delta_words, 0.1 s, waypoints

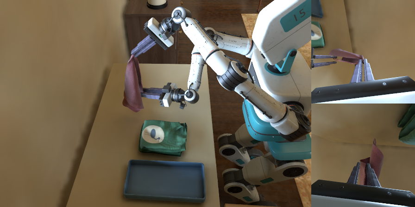R -104 882 938, -91 21 37, -38 0 -93, 25. L -117 630 924, -76 65 6, -65 -76 4, 8. Base. Camera 1790, -3 72 70, 100 5 0

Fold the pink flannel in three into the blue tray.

R left 5 down 1 away 2 tipaway 0 L right 0 tipaway 0 close 2 B500500500
